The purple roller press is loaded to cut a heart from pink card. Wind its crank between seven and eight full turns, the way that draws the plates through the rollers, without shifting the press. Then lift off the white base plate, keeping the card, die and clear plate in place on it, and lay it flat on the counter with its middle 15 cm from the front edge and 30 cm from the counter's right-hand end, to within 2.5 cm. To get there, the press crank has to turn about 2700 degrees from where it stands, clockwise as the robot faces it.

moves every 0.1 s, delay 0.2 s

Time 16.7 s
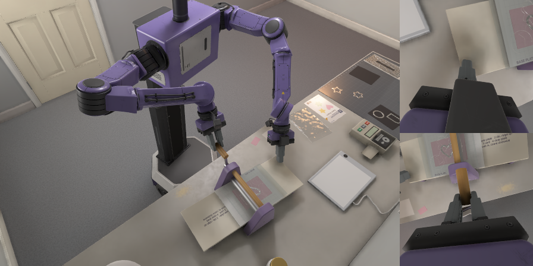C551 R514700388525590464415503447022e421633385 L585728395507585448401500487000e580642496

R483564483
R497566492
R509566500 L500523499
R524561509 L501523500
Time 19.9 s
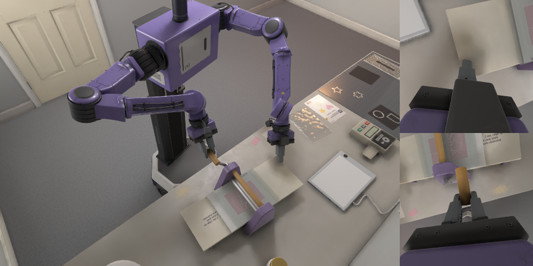C551 R507707384525590464415502447022e414641386 L585728395507585448401501487000e580642496

R509569498
R524563508e563487478
R536557517e581493479 Le500513498
R548544524
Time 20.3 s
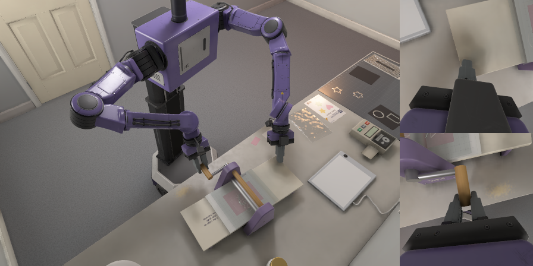C551 R506729383525590463415502447022e422642383 L585728395508585448401502487000e580641496

R556531530
R559513533
R559498533
R554482530
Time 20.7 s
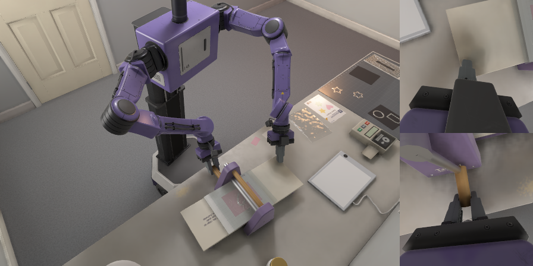C551 R521740392524590463415501448022e451642378 L585728395508585448401501487000e581642497

R548469526
R539456520
R529447514
R515441505
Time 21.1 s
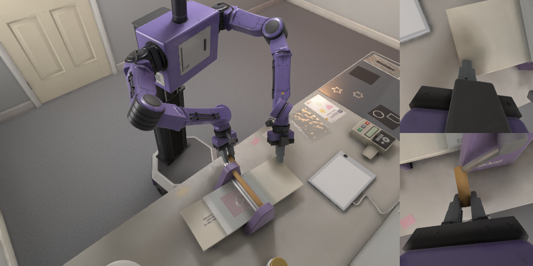C551 R536730401523590464415501448022e465637381 L585728395508585448401501487000e581642497

R502439496
R488441487
R477447479
R466459472
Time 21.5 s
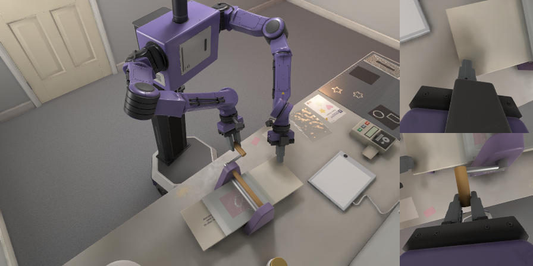C551 R536710402523591465415501447022e457628382 L585728395507585448401500487000e580642497

R459473467
R454493464
R453512463
R456533465
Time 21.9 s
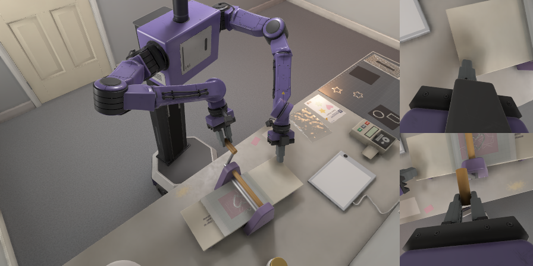C551 R522697393525591466415503447022e433628383 L585728395507585448401500487000e580642496

R462546469
R472557476 L500523500
R483564483
R497567492
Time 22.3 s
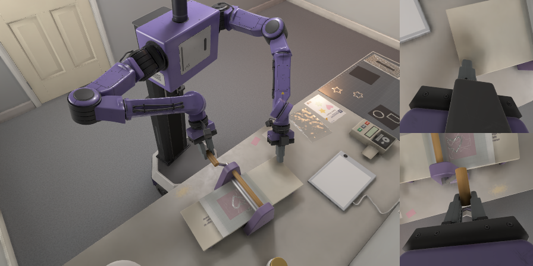C551 R507708383524590463415502447022e414643387 L585728395508585448401501487000e580642496

R509565500 L500523499503501502500
R524559508 L500523500
R535553516
R546541523
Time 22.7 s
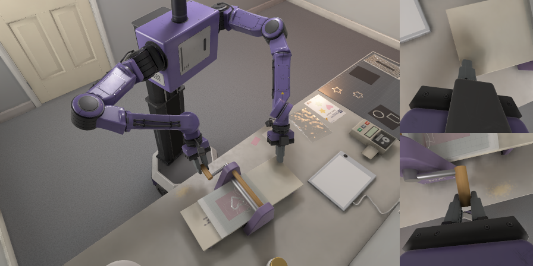C551 R506730383524590463415502448022e422643383 L585728395508585448401501487000e580642496

R553528528
R555512530
R555497531
R551482528
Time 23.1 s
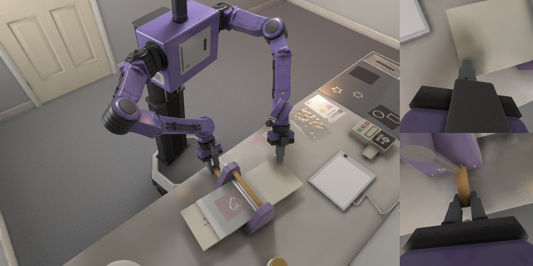C551 R522740393523590464415501447022e451642378 L585728395507585448401501487000e580642496

R545469525
R535457518
R525449512
R511443503
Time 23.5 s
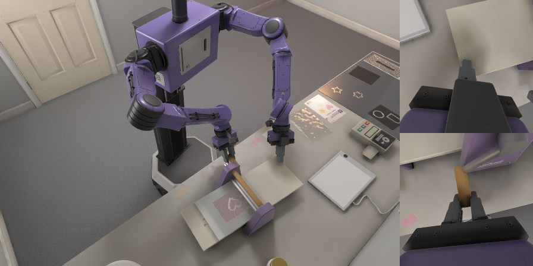C551 R535732401524590464415501447022e463639380 L585728395507585448401501487000e581642497

R499441495
R485443486
R475449479
R466461472
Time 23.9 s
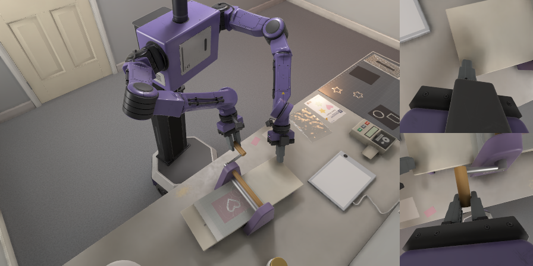C551 R536709401523591465415502447022e456628382 L585728395507585448401500487000e581642497

R459475468 L501523500
R455494465
R454512464
R457531466
